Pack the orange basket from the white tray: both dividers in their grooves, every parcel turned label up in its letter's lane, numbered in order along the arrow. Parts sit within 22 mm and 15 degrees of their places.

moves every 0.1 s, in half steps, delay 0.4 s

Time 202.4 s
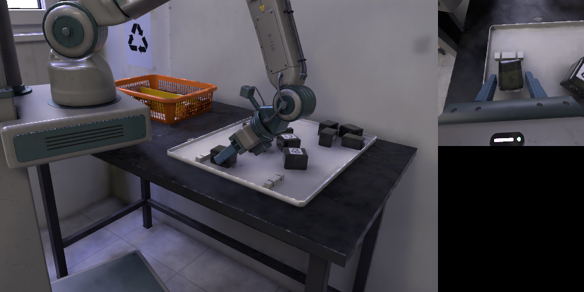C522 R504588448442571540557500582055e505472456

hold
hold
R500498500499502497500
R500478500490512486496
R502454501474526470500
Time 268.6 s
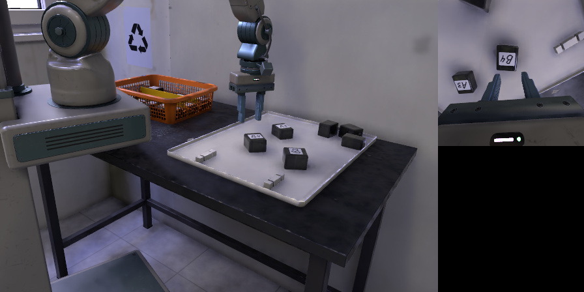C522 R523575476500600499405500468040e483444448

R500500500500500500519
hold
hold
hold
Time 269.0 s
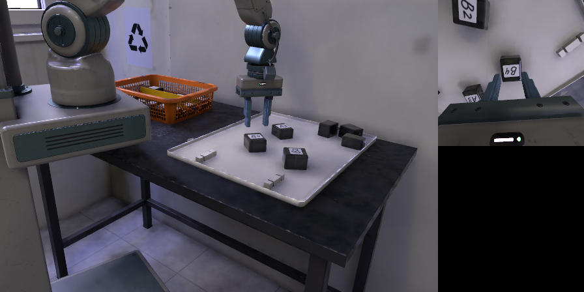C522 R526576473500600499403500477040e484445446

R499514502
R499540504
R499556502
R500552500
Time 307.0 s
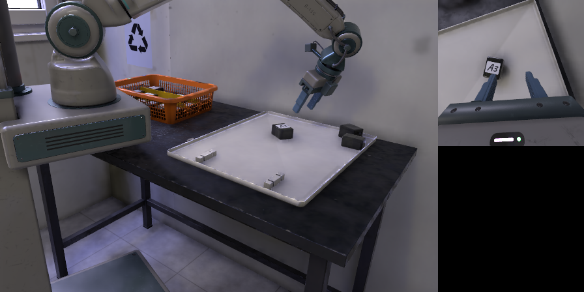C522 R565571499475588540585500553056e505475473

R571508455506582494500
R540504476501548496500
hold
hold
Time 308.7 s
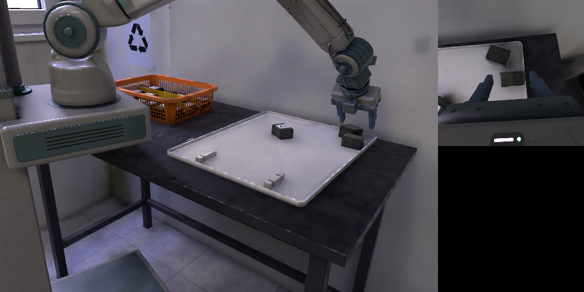C522 R597575481535582545579500439070e506475463

hold
hold
hold
hold
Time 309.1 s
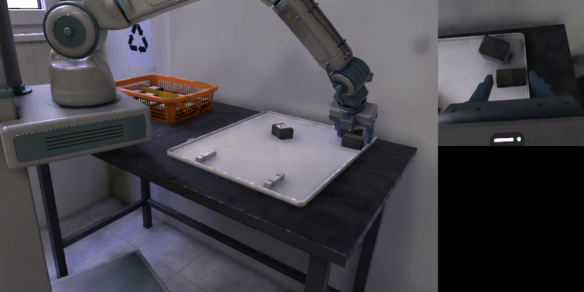C522 R597586481535582546580500439070e509482462

hold
R497498501
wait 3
R500500500500500500483
hold
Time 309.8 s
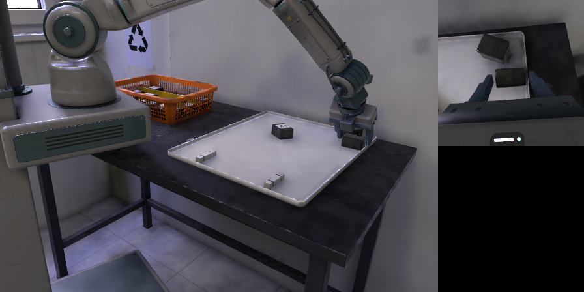C522 R597586481535582546579500439070e509482462

hold
hold
R500498500495498502500
R497488501480488514500
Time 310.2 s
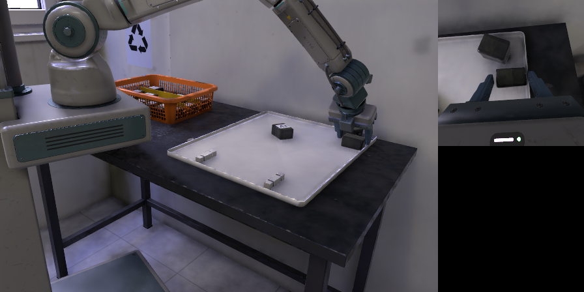C522 R597586481535582546579500439056e509482462

R489476502461476527500
R463472504441466537500
R430480499425460539500
R399492497417458537500
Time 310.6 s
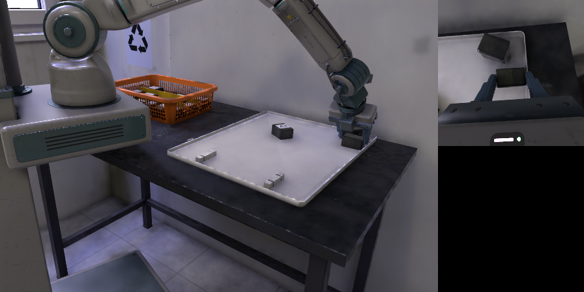C522 R597586481534583544580499440056e509482462

R381504496413458531500
R372510498411458524500
R376512497411458520500
R402518496411458513500
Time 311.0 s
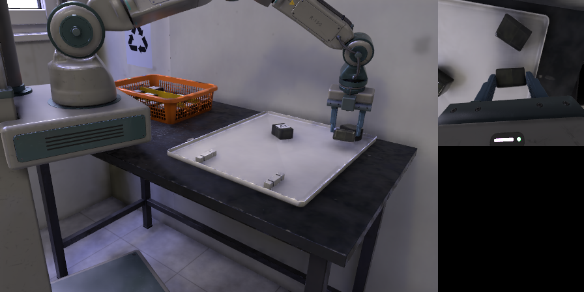C522 R587582481504600509592499462056e507485481

R436524497415460506500
R468522500432468500500
R487516500454478499500
R499508497477488498500
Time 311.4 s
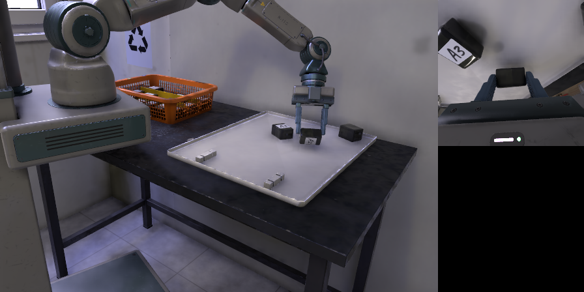C522 R562584480496586450600499490056e492487512

hold
R498502499
hold
R500502500504500501510
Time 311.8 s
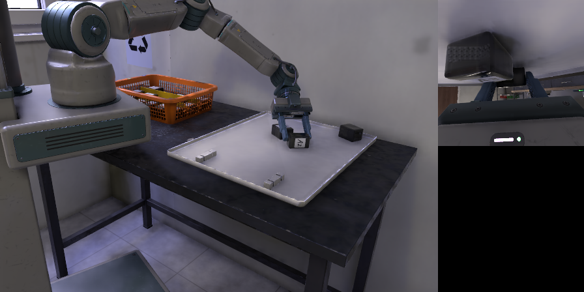C522 R557588480509558419599500511056e477506532

R500502500520500503500
R499502497542500506500
R500500494567500508500
R500500494583502510500
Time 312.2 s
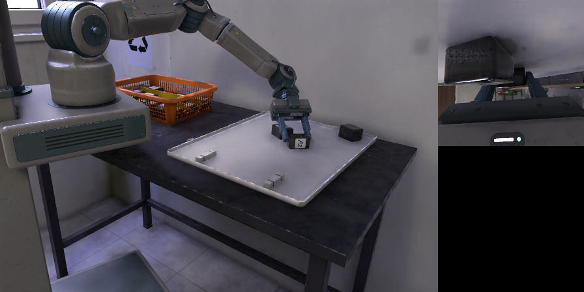C522 R557588480510557419599500512056e476508533

R499498496592502511500
R499496497592500511500e568378316
R501496496590500510500e560420315
R501498496588500509500
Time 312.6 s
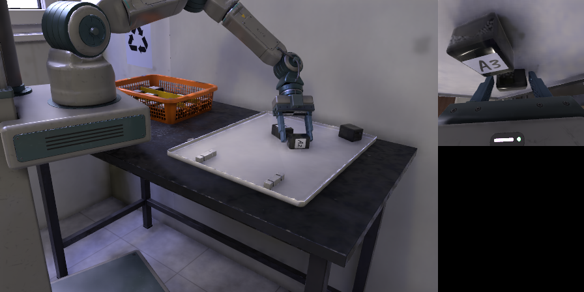C522 R556589479506581442599501512066e481493526

R501500498588500509500
R501498496588500509500
R501498496586500509500e541550332
R501498498580500509500
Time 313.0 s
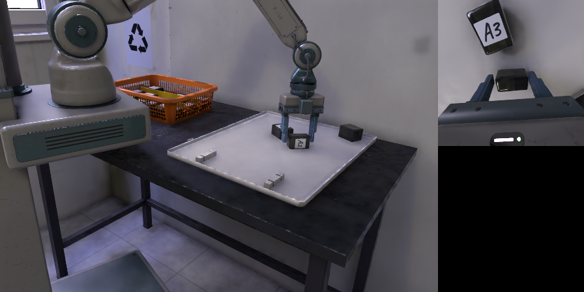C522 R556588479499600501599501512066e494468492

R500500500557500507500
R501500498
R499500502508500501500
hold
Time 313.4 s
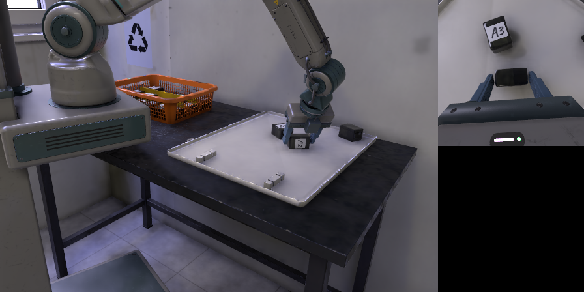C522 R556588478493583556599500512066e504470455

R498502499
hold
hold
R500500500500500500487
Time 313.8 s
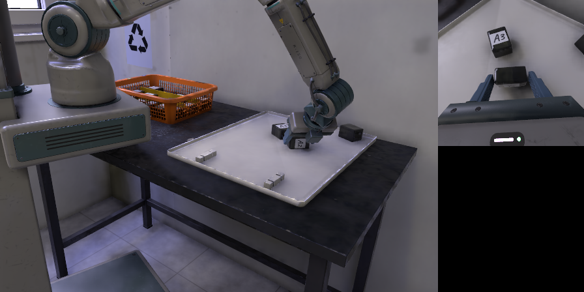C522 R556588478491571570599500513066e507478443

hold
hold
hold
R500496500490500499496
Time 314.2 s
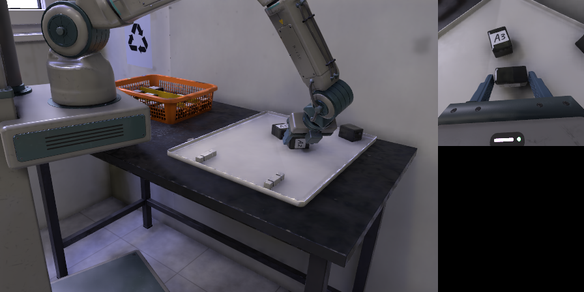C522 R556588478491571570599500513062e507478443

R499488502463500496500
R497480501434500494500
R497480501412500491500e452420651
R500486500400500489500e447444664
R502496501396500489500e450484675
